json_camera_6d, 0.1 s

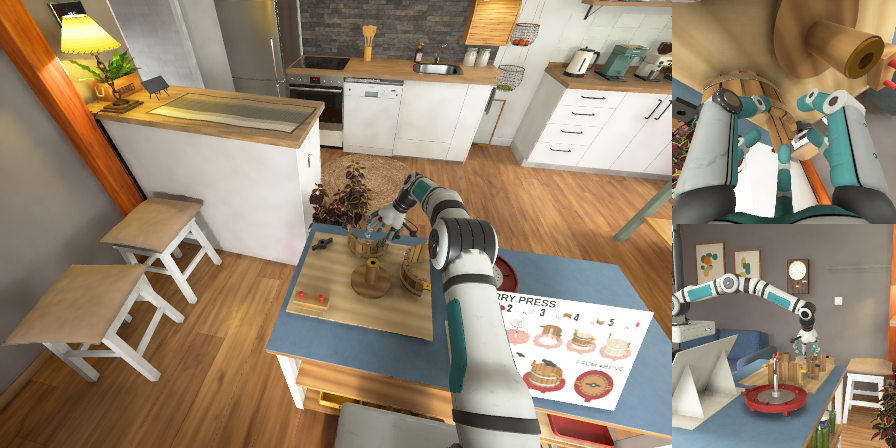R 153 45 1021, -44 67 59, -89 -43 -16, 62, tips 0 -39 147, 37 -12 146, 23 31 147, -23 32 147, -37 -12 146. Base. Camera 877, 0 -73 -69
{"arm": {"position": [0.153, 0.045, 1.021], "rotation": [-0.150, 0.597, -0.788, -0.887, -0.434, -0.160], "gripper": 0.062, "thumb": [0.000, -0.039, 0.147], "index": [0.037, -0.012, 0.146], "middle": [0.023, 0.031, 0.147], "ring": [-0.023, 0.032, 0.147], "little": [-0.037, -0.012, 0.146]}, "base": [0.000, 0.000, 0.000]}

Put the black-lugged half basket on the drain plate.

{"arm": {"position": [0.154, 0.063, 1.038], "rotation": [-0.150, 0.596, -0.789, -0.887, -0.434, -0.159], "gripper": 0.047, "thumb": [0.000, -0.030, 0.147], "index": [0.029, -0.010, 0.146], "middle": [0.018, 0.024, 0.147], "ring": [-0.018, 0.025, 0.147], "little": [-0.030, -0.009, 0.146]}, "base": [0.000, 0.000, 0.000]}
